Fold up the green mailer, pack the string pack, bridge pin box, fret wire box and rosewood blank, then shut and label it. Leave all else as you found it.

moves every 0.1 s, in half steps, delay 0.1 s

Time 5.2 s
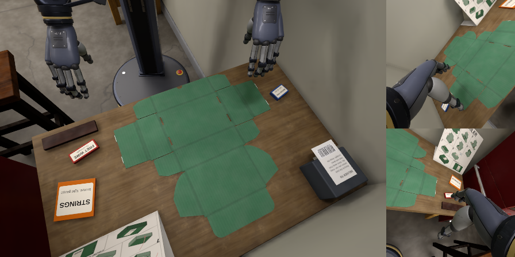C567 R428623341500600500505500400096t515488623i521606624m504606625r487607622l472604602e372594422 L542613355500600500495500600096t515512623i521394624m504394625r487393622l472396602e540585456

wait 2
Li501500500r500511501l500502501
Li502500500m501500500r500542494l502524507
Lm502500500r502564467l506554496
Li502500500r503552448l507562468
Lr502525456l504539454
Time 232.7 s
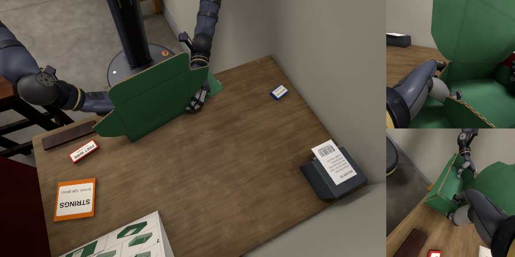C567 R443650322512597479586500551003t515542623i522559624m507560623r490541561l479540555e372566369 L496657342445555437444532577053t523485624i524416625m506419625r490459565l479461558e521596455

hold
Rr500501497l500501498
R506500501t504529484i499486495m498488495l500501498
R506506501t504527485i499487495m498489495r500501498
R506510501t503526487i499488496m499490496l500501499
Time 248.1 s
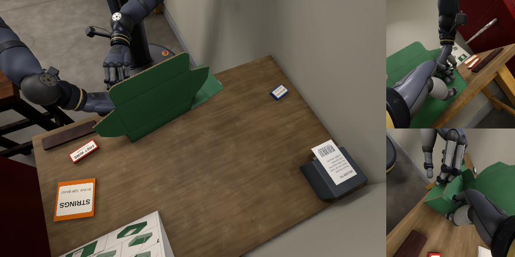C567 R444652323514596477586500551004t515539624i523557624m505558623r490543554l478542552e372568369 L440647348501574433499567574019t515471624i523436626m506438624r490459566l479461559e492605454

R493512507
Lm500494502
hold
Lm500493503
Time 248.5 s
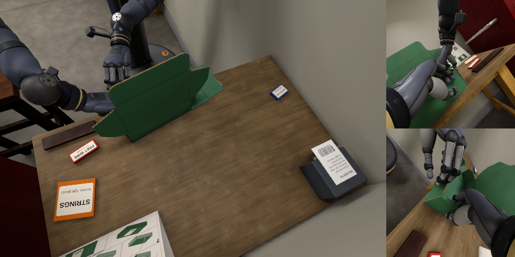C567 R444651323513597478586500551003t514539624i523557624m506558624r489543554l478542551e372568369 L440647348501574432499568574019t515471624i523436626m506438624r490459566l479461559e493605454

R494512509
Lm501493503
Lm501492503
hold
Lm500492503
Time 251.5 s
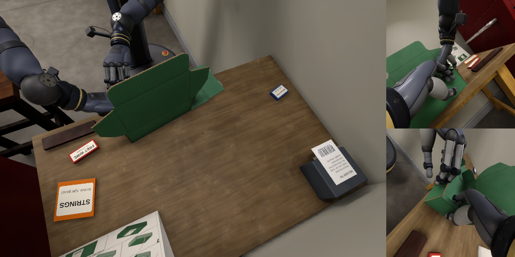C567 R444652323514596477586499551005t515538624i523557624m506558623r489543554l478542551e373569370 L440648348501574433499567574021t515471624i523436626m506435626r490459566l479461559e492605454

Rt502514495i499498499m500499500 Lm500495501
Rt502513496
hold
R491544508t501512496i500498500m500499500
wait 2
R491540508503500508500t503521492i499494498m500495498r500500503l501500501 L502504492
R491538508502500511500t504533484i498488495m499489495
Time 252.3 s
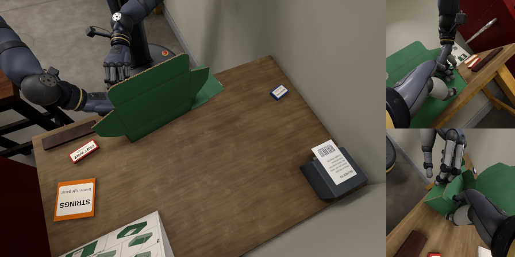C567 R444652323514596477586499551006t515537624i523557625m506559624r489543554l478542551e373569370 L440648348501574433499567574021t515471624i523436626m506435625r490459566l479461559e492605454

R492534510502498511500t506538479i498485493m499487493 L501504494
R492532510500498510500t506538479m499486493
R494530509500498510500i497485493r500500502 L501504494m501495502
R494526509501498512500
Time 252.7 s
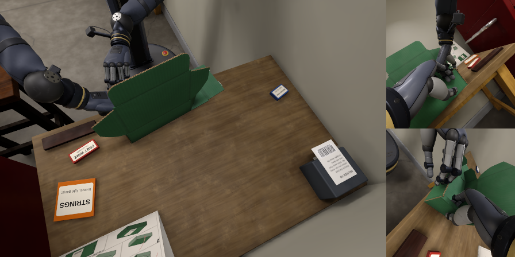C567 R444652323510596474586505551003t514539624i524556624m506557623r490543554l478542551e372567369 L440648348502574433499567574021t515471624i523436626m506435625r490459566l479461559e492605454

R494522509501500512500 Lm501496502
R494520509500500510500 L499504496m500496501
Lm500496501
hold
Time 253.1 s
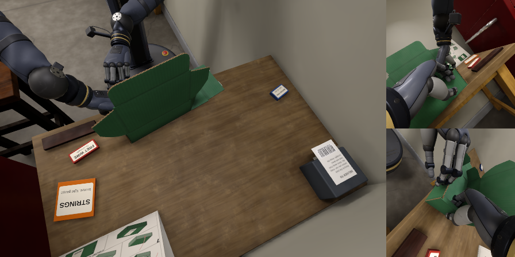C567 R444652323504596472585511551003t513539624i522557624m505557623r490543555l478542552e372566368 L440648348502574433499567574021t515471624i523436626m507435626r490459566l479461559e493605454

hold
R493522507 Lm499497501
R493528507
R493532507
R493536507
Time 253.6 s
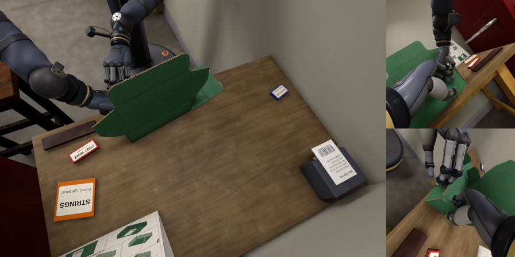C567 R444652323504596472585511551003t513539624i522556624m505557623r490543555l478542552e372566368 L440648348502574433499567574021t515471624i523436626m506434626r490459566l479461559e492605454

R493538507 Lm500498500
R491540508 Lm500499500
hold
R491542508
Lm501500500
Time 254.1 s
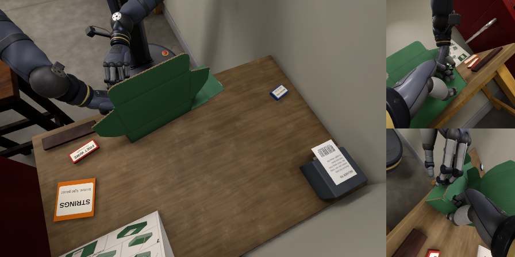C567 R444652323504596471586511551003t513538624i522556624m505556622r490543554l478542552e373566368 L440648349501574433499567574021t515471624i523436626m506434626r490459566l479461559e492605454

Lm500501500
L501504494
R490540507
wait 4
R491542508t506532485i499489496m500491496l500500499
Rt505526489i500492497m500494498
Rt504522491i500494498m500496499
R490544507t504520493i500496499m500497500
Rt504518494i500497499m500498500 Lm500501500
R490542507t503517495m500499500
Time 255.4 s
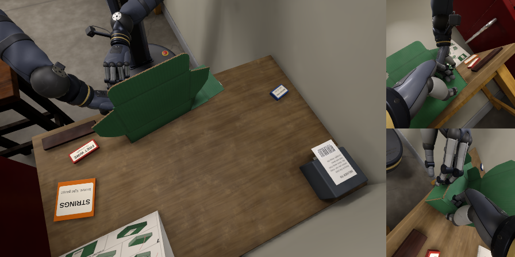C567 R444653323504596471585512551004t513537624i523556624m505556623r489543554l477542551e373566368 L440648349501574433499567574021t515471624i523436626m506435626r490459566l479461559e492605454

R490542507t503516495i500498500 Lm500501499
R490542507t503515495m501500500
Ri500499500
Rt504515495
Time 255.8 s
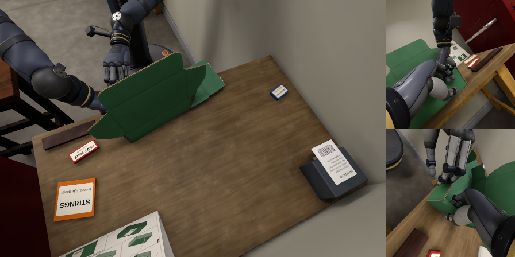C567 R443654323504596471585512551006t512536625i523557624m506557623r489543553l477542550e373567369 L439648349501574433499567574020t515471624i523436626m506436625r490459566l479461559e492605454

hold
Rt504514496 Lm500499501
hold
R500508500503500501500t502507498i500499500r500500502 Lm500498501
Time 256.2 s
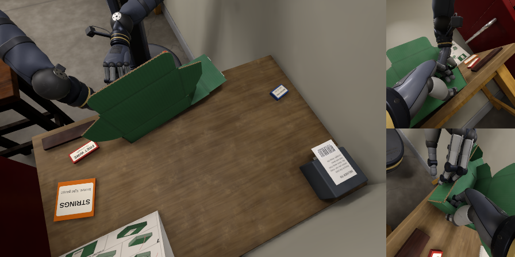C567 R443655323504596471585512551006t512536625i523557625m506557623r489543553l477542550e373567369 L439648349501574433499567574020t515471624i523436626m506436625r490459566l479461559e492605454

R499516506t500501500i500500501r500500501
R500520507504500502500t500498500i500501500m500501500
R496514508t500498500i500503500m500503500
R496506505t501498499i500504499m500505500 Lm500497501
